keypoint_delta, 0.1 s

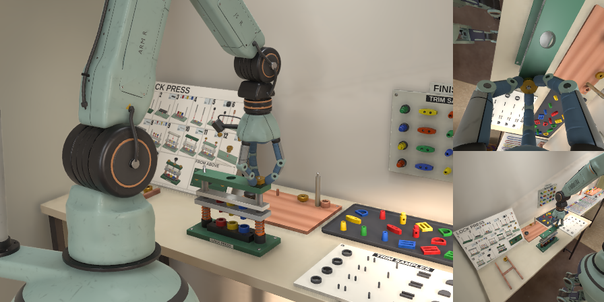R 58 443 1211, 0 100 0, 72 0 69, 21, tips 0 -18 144, 17 8 144, -16 10 145. Base. Camera 610, -1 30 95, 100 3 0

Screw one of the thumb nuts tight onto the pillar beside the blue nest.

R500500500500500507500500493t500527483i464483471m534479472
